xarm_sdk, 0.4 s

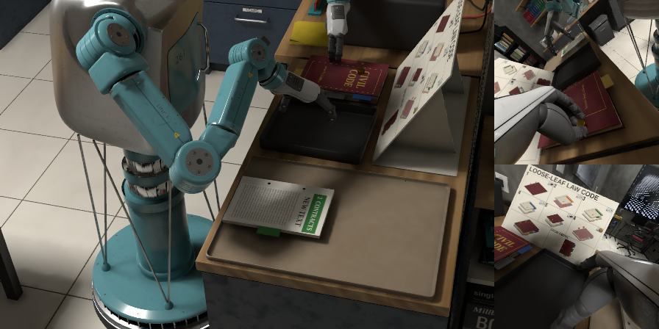R 443 -20 103, 1 33 -94, 100 -3 0, 96, tips 15 -12 123, 21 106 124, 4 106 125. L 430 330 47, -1 1 -100, -33 94 1, 10, tips 15 -35 124, 24 -60 125, 6 -60 125. Base. Camera 806 -1446 1143, -27 73 -63, 95 30 -5
right.set_servo_cartesian([442.9, -20.4, 103.4, 180.0, -19.3, 88.0])
right.set_gripper_position(850)
right.move_thumb(15.0, -12.0, 123.1)
right.move_index(21.2, 105.6, 124.2)
right.move_middle(4.0, 106.3, 125.3)
left.set_servo_cartesian([429.9, 329.9, 47.3, 179.3, -0.3, -160.7])
left.set_gripper_position(89)
left.move_thumb(15.3, -34.7, 123.7)
left.move_index(24.0, -59.9, 125.4)
left.move_middle(6.5, -59.7, 125.0)
base.move(0.0, 0.0, 0.0)

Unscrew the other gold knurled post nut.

right.set_servo_cartesian([443.0, -20.2, 103.6, 180.0, -19.3, 88.0])
left.set_servo_cartesian([430.0, 330.6, 46.4, 179.9, -0.3, -184.1])
left.set_gripper_position(114)
left.move_thumb(15.2, -33.4, 123.8)
left.move_index(23.9, -60.8, 125.4)
left.move_middle(6.5, -60.9, 125.1)
base.move(-0.1, 0.1, 0.0)
